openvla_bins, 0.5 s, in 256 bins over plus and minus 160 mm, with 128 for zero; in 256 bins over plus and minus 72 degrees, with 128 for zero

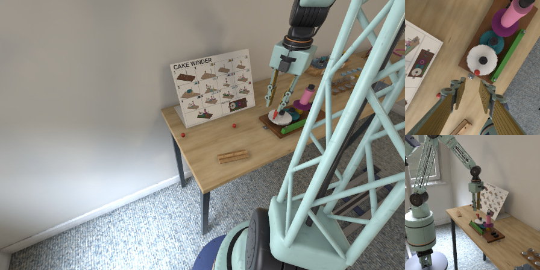R 320 -139 755, 2 68 73, 75 48 -46, 38. Base. Camera 608, 0 -68 -73

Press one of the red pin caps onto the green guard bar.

42 144 152 128 109 108 55 128 128 128
